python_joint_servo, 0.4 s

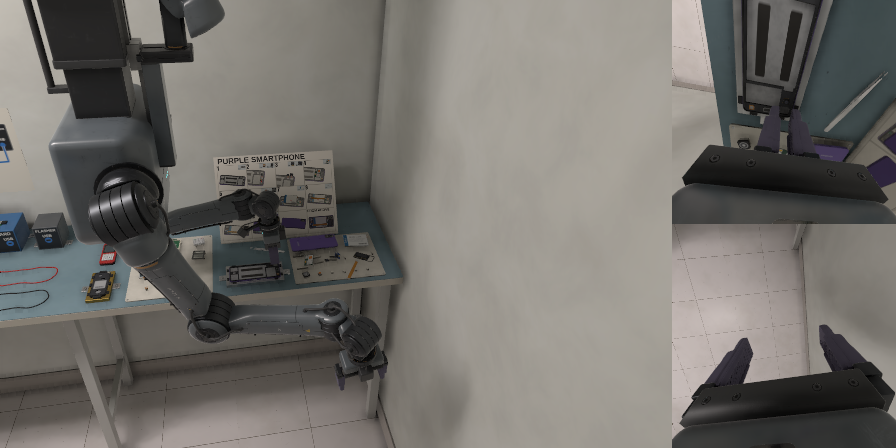R joints 18 -5 17 84 38 -99 34, 515 -317 56, 11 24 -97, 99 5 13, 94. L joints -13 -7 7 114 -36 -97 26, 360 217 42, 8 0 -100, 2 100 0, 16. Torso joints 561. Base. Camera 239 -1137 1106, 19 80 -56, 98 -21 3
right.servo_j([0.309, -0.079, 0.290, 1.469, 0.662, -1.733, 0.590])
right.gripper.move(0.094)
left.servo_j([-0.226, -0.122, 0.124, 1.993, -0.635, -1.695, 0.460])
left.gripper.move(0.016)
torso.move(0.561)
base.move(0.000, 0.000, 0.000)

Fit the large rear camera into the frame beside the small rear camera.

left.servo_j([-0.102, -0.003, 0.022, 1.917, -0.562, -1.639, 0.626])
left.gripper.move(0.021)
